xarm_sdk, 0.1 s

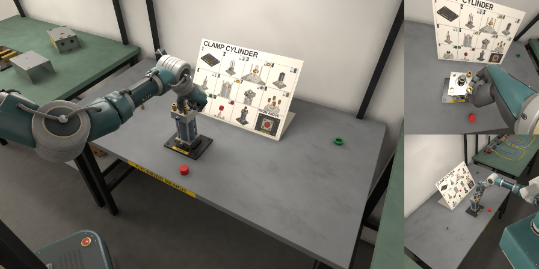R 657 -95 193, -24 28 -93, 97 12 -21, 9, tips 14 30 124, 16 64 125, 7 43 68, -10 41 60, -22 41 54. Base. Camera 382 -809 771, 31 67 -67, 88 -46 -6
arm.set_servo_cartesian([657.5, -95.4, 193.2, -167.0, -17.7, 93.2])
arm.set_gripper_position(76)
arm.move_thumb(14.3, 30.1, 124.3)
arm.move_index(15.7, 63.8, 125.0)
arm.move_middle(6.5, 43.5, 68.2)
arm.move_ring(-10.0, 40.8, 60.1)
arm.move_little(-22.1, 40.6, 54.1)
base.move(0.0, 0.0, 0.0)

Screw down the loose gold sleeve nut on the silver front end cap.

arm.set_servo_cartesian([659.1, -93.8, 194.1, -167.3, -18.2, 116.4])
arm.set_gripper_position(72)
arm.move_thumb(14.8, 30.1, 124.3)
arm.move_index(15.2, 63.2, 125.0)
arm.move_middle(6.5, 43.6, 72.1)
arm.move_ring(-10.1, 40.9, 62.1)
arm.move_little(-21.1, 39.7, 56.9)
base.move(0.0, -0.1, 0.0)
